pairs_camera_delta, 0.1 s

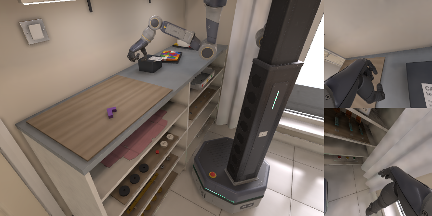R 761 -96 1344, 4 83 55, -23 -53 81, 96, tips 15 -12 123, 21 106 124, 4 106 125, -13 107 122, -28 104 102. L -138 -264 1051, 4 82 57, 100 -8 4, 18, tips 17 -24 106, 17 -70 108, 7 -44 74, -10 -40 66, -21 -39 59. Base. Camera 1327, -4 -83 -56

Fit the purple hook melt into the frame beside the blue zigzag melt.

R: position x=+0 y=+0 z=+0 thumb thumb_x=+0 thumb_y=+0 thumb_z=+0 | L: position x=-13 y=+43 z=-29 rotation rx=-0.3 ry=-1.7 rz=-1.1 thumb thumb_x=+0 thumb_y=+1 thumb_z=+0 index index_x=+0 index_y=+0 index_z=+0 middle middle_x=+0 middle_y=+0 middle_z=+0 ring ring_x=+0 ring_y=+0 ring_z=+0 little little_x=+1 little_y=+0 little_z=+0 | base forward=+0 left=+0 turn_left=+0.0
